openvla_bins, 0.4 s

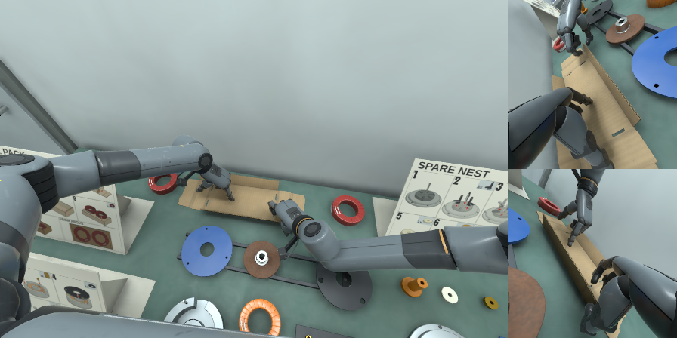R 84 168 746, -8 44 90, -38 -85 38, 22, tips 17 19 108, 26 73 109, 6 44 75, -13 40 67. L -136 84 811, -24 55 80, -97 -20 -15, 73, tips 17 13 122, 29 -109 122, 6 -44 75, -13 -40 67. Base. Head 6 52. Camera 718, 0 -62 -79

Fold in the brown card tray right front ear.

136 128 137 128 126 122 60 128 128 128 128 128 128 128 128 128 128 128 128 128 130 131 128 128 128 151 128 128 128 128 129 128 128 128 128 128 128 128 128 128 128 128 128
